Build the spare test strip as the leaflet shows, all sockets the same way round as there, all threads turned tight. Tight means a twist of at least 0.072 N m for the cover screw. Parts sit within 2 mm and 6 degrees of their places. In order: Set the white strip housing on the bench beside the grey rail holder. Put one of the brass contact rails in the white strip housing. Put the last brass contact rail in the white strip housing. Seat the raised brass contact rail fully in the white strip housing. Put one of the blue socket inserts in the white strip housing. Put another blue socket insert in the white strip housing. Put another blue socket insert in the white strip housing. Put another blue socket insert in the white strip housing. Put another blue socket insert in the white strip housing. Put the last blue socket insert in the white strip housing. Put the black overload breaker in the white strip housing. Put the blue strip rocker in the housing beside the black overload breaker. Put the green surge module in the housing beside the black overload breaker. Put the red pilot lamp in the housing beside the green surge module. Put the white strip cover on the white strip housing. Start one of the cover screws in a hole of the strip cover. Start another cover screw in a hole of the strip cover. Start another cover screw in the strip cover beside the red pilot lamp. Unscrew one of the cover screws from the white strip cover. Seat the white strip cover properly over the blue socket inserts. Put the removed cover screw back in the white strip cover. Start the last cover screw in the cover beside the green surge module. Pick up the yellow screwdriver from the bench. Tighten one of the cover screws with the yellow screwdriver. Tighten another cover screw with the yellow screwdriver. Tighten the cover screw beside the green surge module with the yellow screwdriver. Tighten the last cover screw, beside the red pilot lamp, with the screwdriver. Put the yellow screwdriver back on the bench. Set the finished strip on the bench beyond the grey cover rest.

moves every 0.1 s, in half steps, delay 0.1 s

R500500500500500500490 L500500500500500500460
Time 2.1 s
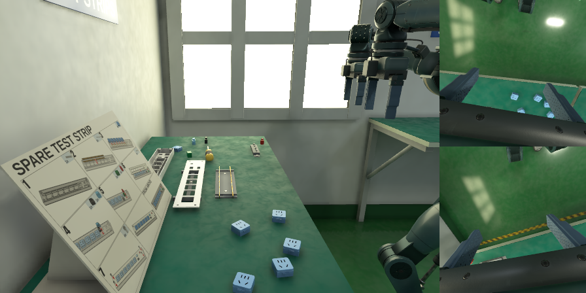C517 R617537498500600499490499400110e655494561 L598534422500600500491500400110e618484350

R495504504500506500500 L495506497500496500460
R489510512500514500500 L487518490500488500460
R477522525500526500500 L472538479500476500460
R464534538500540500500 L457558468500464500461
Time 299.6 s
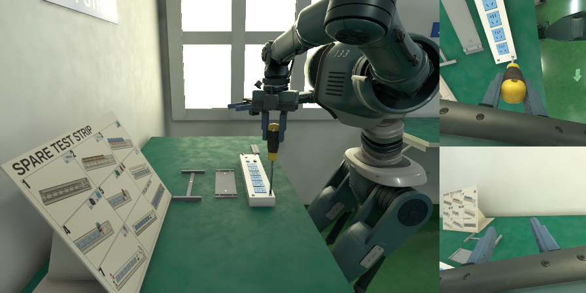C517 R514549542411506455455500589058e633540592 L537553432500600499584499446032e552483361

L502504499502620499500
L502504499500618500500
L502504499500620500500e499514496
L502504499500620500500
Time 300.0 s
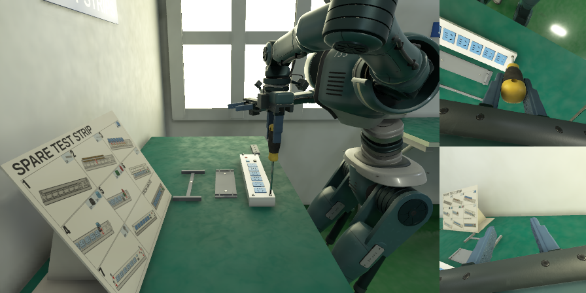C517 R514549542411506455455500589058e633539592 L537553432500600499512499401032e551487360

L502504499500620500500e499512498
L499502498499608498500
L499496498499552498500
L500492500500486500500
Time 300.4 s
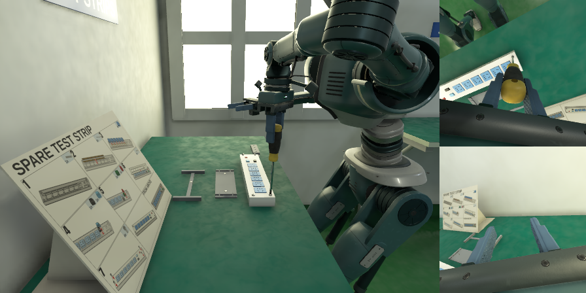C517 R514549542411506455455500589058e633539592 L537553432499600500433499426032e551489359

L501492502500434500500e503486503
L501496502500404500500e502482506
L498498501500392500500
L498498501500388500500
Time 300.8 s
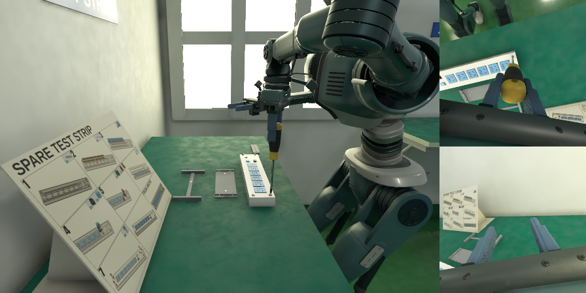C517 R514549542411506455455500589058e633539592 L537552432500600499465499406032e552487359

L498500501500388500500e503484503
L498500501500390500500
L498498501500390500500
L500500500501388502500e505486503
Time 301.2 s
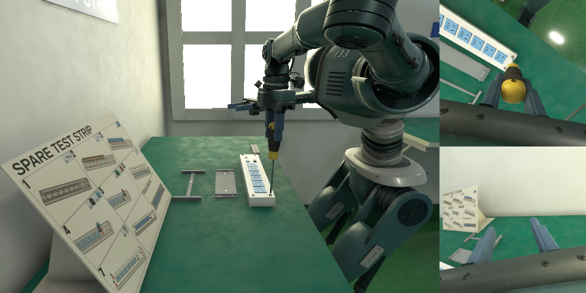C517 R514549542411506455455500589058e633539592 L537552432501600499545499411032e552484360

L500500500501388502500
L500498500500390500500
L497500500500390500500e505482506
L497500500500390500500
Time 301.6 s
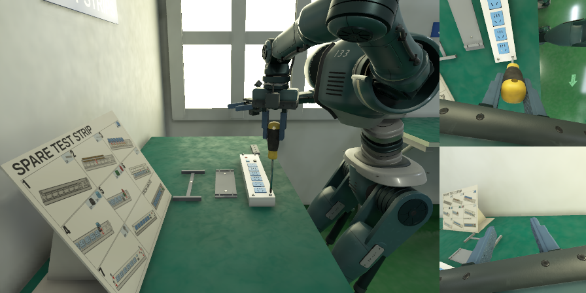C517 R514549542411506455455500589058e633540592 L537552432501600500596499474032e553482361

L499498498500390500500
L499500498500392500500e505484503
L500506500500412500500
L500512500500436500500
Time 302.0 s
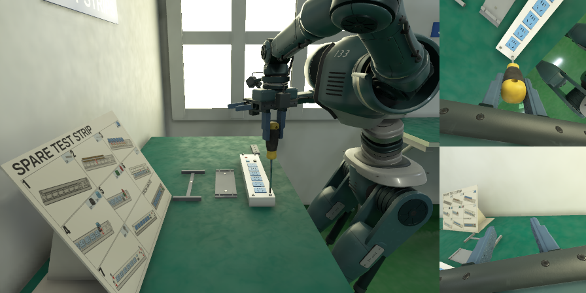C517 R514549542411506455455500589058e633539592 L537552432501600500585499552032e554478361

L502508499500466500500
hold
hold
L500500500
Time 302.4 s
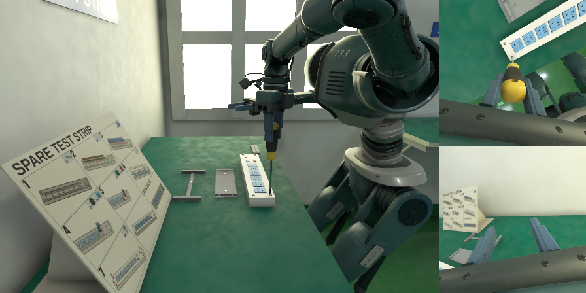C517 R514549542411506455455500589058e633540592 L537553432500600501566499575032e555477362

L500494500
L500492500
hold
hold
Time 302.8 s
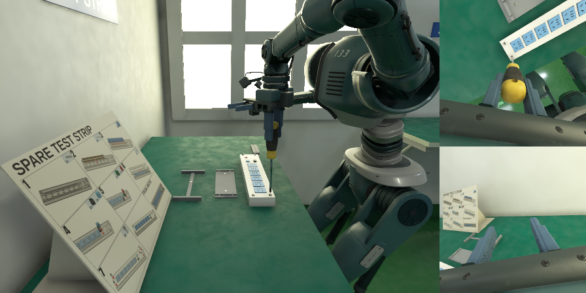C517 R514549542411506455455500589058e633540592 L537552432501600501566499575032e555477362

hold
L500498497
L500498494
hold
L499504498
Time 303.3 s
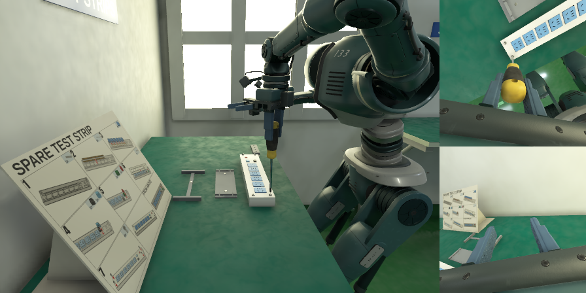C517 R514549542411506455455500589058e633539592 L537551432501600501566499575032e555477361

L500510500
L500514500
L500510500
L499506498500498500500
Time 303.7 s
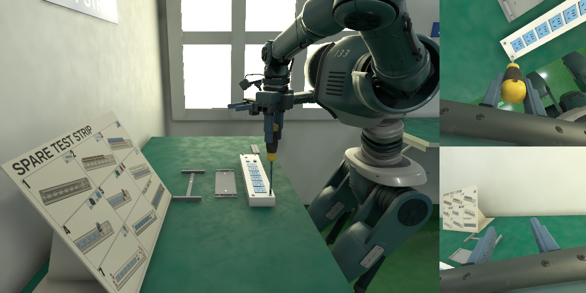C517 R514549542411506455455500589058e633539592 L537553432501600501566499575032e555478361

hold
hold
L500504500498546501500e497502503
L500504500500592500500
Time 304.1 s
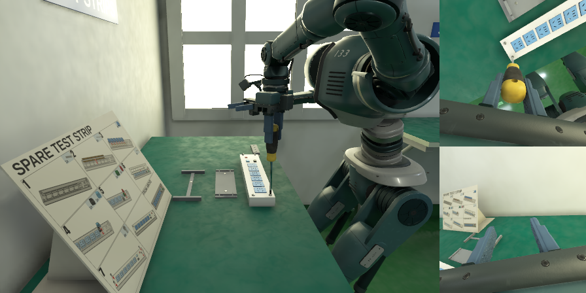C517 R514549542411506455455500589058e633540592 L537553432501600501568498573032e555478361

L500504500500610500500e493514498
L500504500500610500500
L501504502500612500500
L500504500500612500500e494512502
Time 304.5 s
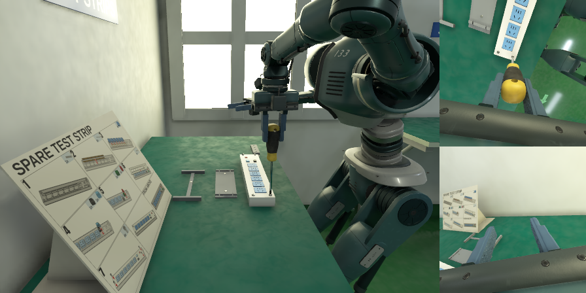C517 R514549542411506455455500589058e633539592 L537553432501600500600499501032e554481360

L500504500500612500500
L502504499500612500500
L502504499500610500500e496512498
L502504499500610500500
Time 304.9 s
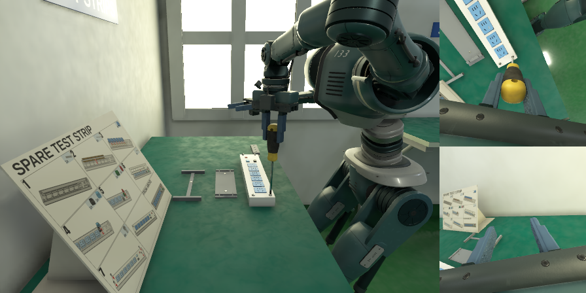C517 R514549542411506455455500589058e633540592 L537553432501600500569499427032e552484360

L503504500497612500500
L502504499497612500500e494512500
L502504499499612498500
L500500500500500500500
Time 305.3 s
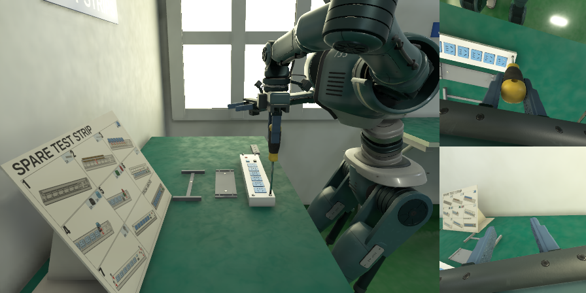C517 R514549542411506455455500589058e633540592 L537553432500600499494499400032e552486360

hold
hold
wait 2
L500500500500502500500
L500500500500510500500
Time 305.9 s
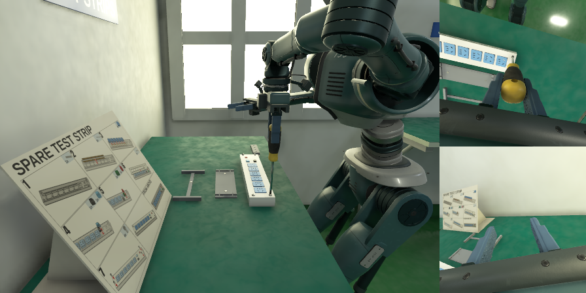C517 R514549542411506455455500589058e633539592 L537553432500600499504499400032e552487360

L500500500500516500500e500496503
L500496500500512500500
L500490500
L500488500
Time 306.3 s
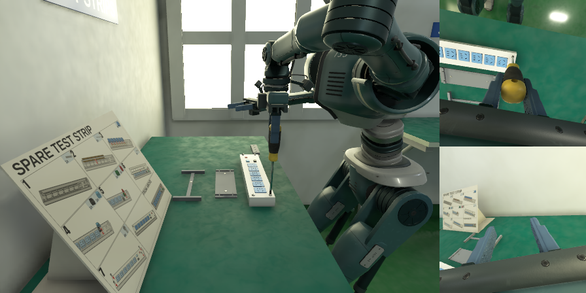C517 R514549542411506455455500589058e633539592 L537553432500600499496499400032e552486360

L500488500
hold
hold
hold
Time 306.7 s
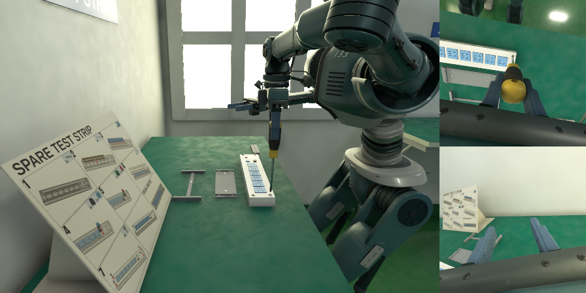C517 R514549542411506455455500589058e633539592 L537551432500600499495499400032e552486360

L500486500500496500500
L500472503500490500500
L498472510500472500500
L497482518500450500500
